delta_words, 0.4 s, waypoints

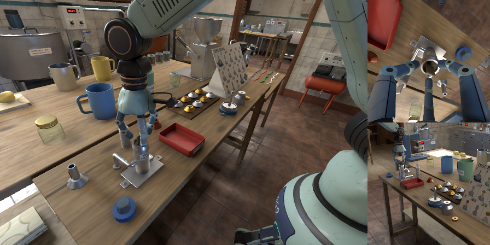R -104 311 381, 1 100 -1, -59 0 -81, 44, tips 0 -30 146, 26 15 147, -26 15 147. Base. Camera 457, 3 56 83, 100 -6 0

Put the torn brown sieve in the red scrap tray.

R down 1 tipaway 0 close 4t500501500i496498501m504498501
